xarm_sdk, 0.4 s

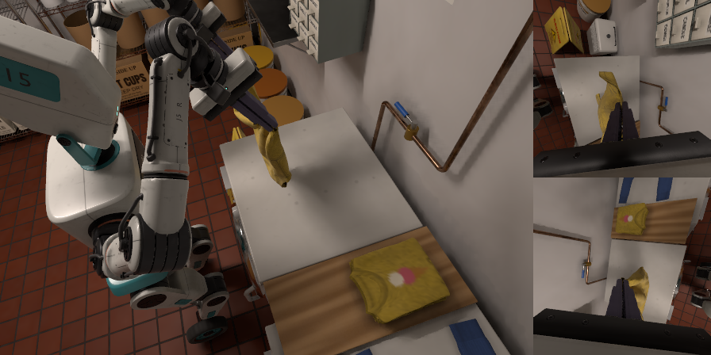R 465 -178 469, 50 -4 -87, -86 7 -50, 3. L 490 139 401, 48 -19 -85, 87 2 49, 3. Base. Camera 333 -638 947, 13 57 -82, 92 -37 -11
right.set_servo_cartesian([464.6, -178.5, 469.4, -150.1, 0.1, -94.7])
right.set_gripper_position(18)
left.set_servo_cartesian([489.7, 139.2, 400.7, 150.2, 10.3, 85.6])
left.set_gripper_position(23)
base.move(0.0, 0.0, 0.0)

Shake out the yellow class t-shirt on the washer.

right.set_servo_cartesian([464.5, -178.4, 469.6, -150.1, 0.1, -94.7])
right.set_gripper_position(21)
left.set_servo_cartesian([489.7, 139.2, 401.3, 150.1, 10.2, 85.5])
left.set_gripper_position(20)
base.move(-0.1, 0.0, 0.0)
